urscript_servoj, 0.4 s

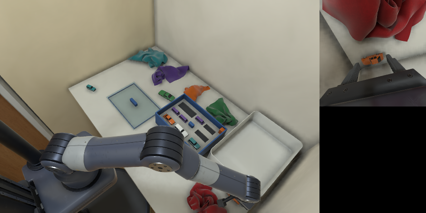R joints 49 70 51 10 53 124, 501 -454 837, 18 0 -98, -3 100 0, 79. Torso joints 547. Base. Camera 150 -399 1690, 38 47 -80, 78 -63 -1
servoj([0.8493, 1.2193, 0.8876, 0.1755, 0.9237, 2.1600])
rq_move(72)
set_torso([0.547])
set_base([0.000, 0.000, 0.0000])

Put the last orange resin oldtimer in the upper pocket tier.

servoj([0.8449, 1.2619, 0.8644, 0.1777, 0.9029, 2.1606])
set_base([0.000, 0.000, 0.0001])
